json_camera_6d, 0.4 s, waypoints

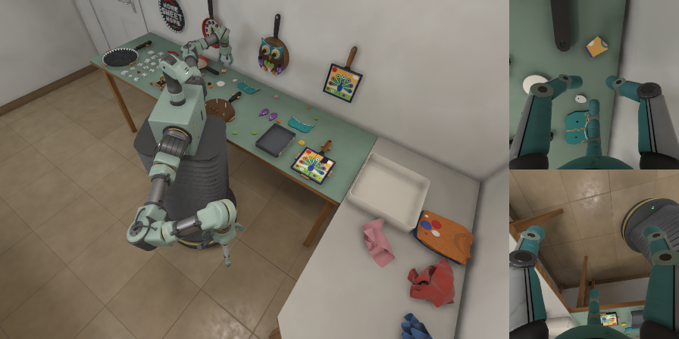R -114 273 941, -5 59 80, -22 -79 57, 142, tips 0 -82 147, 71 41 147, -71 41 147. L -207 -798 1835, -3 36 93, 7 -93 36, 39, tips 0 28 147, 24 -14 146, -24 -14 146. Base. Camera 1128, 5 -60 -80
{"right": {"position": [-0.114, 0.273, 0.941], "rotation": [-0.974, 0.148, -0.170, -0.220, -0.790, 0.572], "gripper": 0.142, "thumb": [0.000, -0.082, 0.147], "index": [0.071, 0.041, 0.147], "middle": [-0.071, 0.041, 0.147]}, "left": {"position": [-0.207, -0.798, 1.835], "rotation": [-0.997, -0.078, 0.003, 0.074, -0.929, 0.364], "gripper": 0.039, "thumb": [0.000, 0.028, 0.147], "index": [0.024, -0.014, 0.146], "middle": [-0.024, -0.014, 0.146]}, "base": [0.000, 0.000, 0.000]}

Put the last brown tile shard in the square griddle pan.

{"right": {"position": [-0.114, 0.273, 0.941], "rotation": [-0.974, 0.148, -0.170, -0.220, -0.791, 0.571], "gripper": 0.142, "thumb": [0.000, -0.082, 0.147], "index": [0.071, 0.041, 0.147], "middle": [-0.071, 0.041, 0.147]}, "left": {"position": [-0.252, -0.814, 1.908], "rotation": [-0.997, -0.079, 0.000, 0.074, -0.932, 0.356], "gripper": 0.040, "thumb": [0.000, 0.028, 0.146], "index": [0.024, -0.013, 0.146], "middle": [-0.024, -0.014, 0.146]}, "base": [0.000, 0.000, 0.000]}
